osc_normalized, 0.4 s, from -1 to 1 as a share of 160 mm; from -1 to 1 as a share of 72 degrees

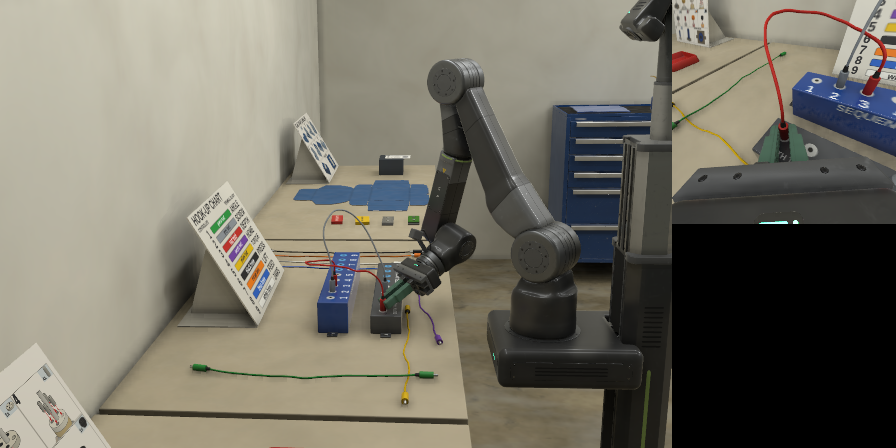R 409 -9 866, 73 49 -48, 56 -83 0, 13. Base. Camera 369 1689 1487, 9 -96 -25, -100 -8 -2

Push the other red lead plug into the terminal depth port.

[0.007, -0.001, 0.047, 0.000, 0.000, 0.000, 0.99, 0.000, 0.000, 0.000]
